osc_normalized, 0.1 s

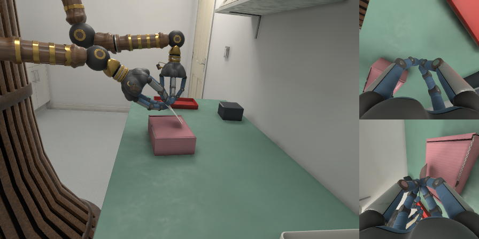R 549 -56 1026, 84 9 -53, -45 66 -60, 1, tips 0 -7 179, 12 2 179, 0 14 178, -11 3 180. L 601 209 974, 0 -6 -100, 6 100 -6, 129, tips 0 10 179, 12 -1 180, 0 -139 161, -12 -1 180. Base. Camera 483 -849 1266, 15 92 -36, 99 -12 9

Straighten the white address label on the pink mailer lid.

[0.062, 0.004, -0.033, 0.000, 0.000, 0.007, 1.00, 0.000, 0.000, 0.000, 0.000, 0.000, 0.000, 0.000, 0.000, 0.000, 0.000, 0.000, 0.000, -0.002, 0.000, 0.001, 0.000, 0.000, 0.000, -0.30, 0.000, 0.000, 0.000, 0.000, 0.000, 0.000, 0.000, 0.000, 0.000, 0.000, 0.000, 0.000, 0.000, 0.000, 0.000]
